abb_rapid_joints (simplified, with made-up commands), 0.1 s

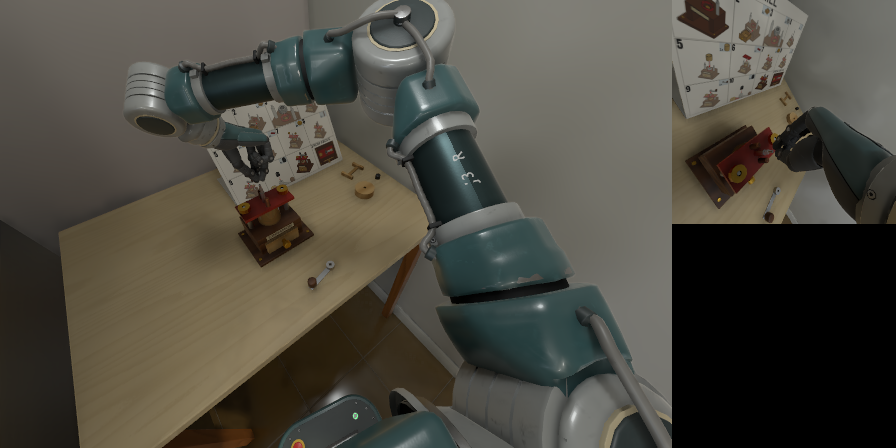R joints 112 12 -111 82 84 -104 111, 583 -42 206, -15 -12 -98, 62 -78 0, 0, tips 15 42 124, 24 50 125, 6 49 125, -10 40 64, -21 39 58. Torso joints 677. Base. Camera 125 -32 553, 58 -25 -77, -40 -92 0
MoveAbsJ [112.0,11.9,-110.6,81.6,84.3,-103.7,110.6], v10, fine, tool0;
g_MoveTo 0.0;
Set_thumb [15.2,42.2,123.6];
Set_index [23.9,49.6,125.3];
Set_middle [6.0,49.5,124.8];
Set_ring [-9.9,40.0,64.3];
Set_little [-21.5,39.3,58.2];
Set_torso [676.6];
Set_base [0.0,0.0,0.0];

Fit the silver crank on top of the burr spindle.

MoveAbsJ [112.8,12.7,-110.1,82.8,84.5,-104.2,110.3], v50, fine, tool0;
g_MoveTo 26.1;
Set_thumb [15.2,21.2,124.6];
Set_index [24.9,69.6,126.4];
Set_middle [6.0,68.5,125.8];
Set_ring [-9.9,40.0,65.3];
Set_little [-21.5,39.3,59.1];
Set_base [-0.1,0.1,0.0];
